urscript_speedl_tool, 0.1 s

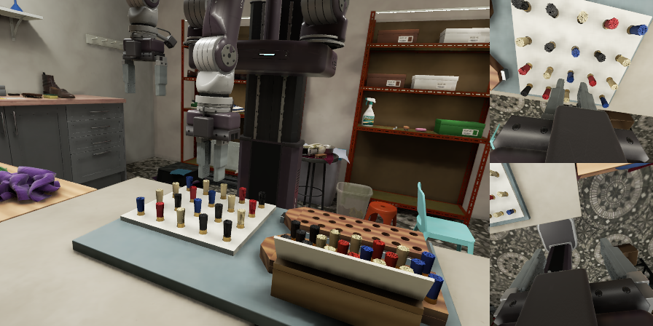R -262 21 779, 0 100 0, -91 0 42, 94. L -57 170 556, 0 100 0, -91 0 42, 25. Base. Camera 270, 2 25 97, 100 -6 0

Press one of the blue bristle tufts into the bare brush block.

speedl(in_tool([0.000, 0.000, 0.000, 0.00, 0.00, 0.00]), a=5) # right
rq_move(0) # right
speedl(in_tool([-0.004, -0.005, 0.040, 0.00, 0.00, 0.00]), a=5) # left
rq_move(188) # left
set_base([0.000, 0.000, 0.00])
